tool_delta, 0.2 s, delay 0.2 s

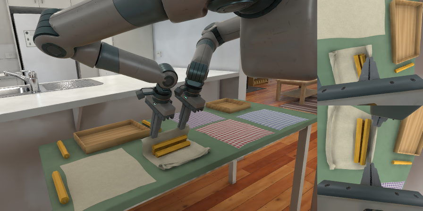R 84 329 890, -22 93 30, -53 -37 76, 2. L -35 328 808, -21 93 31, -52 -37 77, 2. Base. Camera 413, -1 25 97, 100 5 0

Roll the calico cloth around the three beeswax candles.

R500462502480499500498 L500462502480501500498
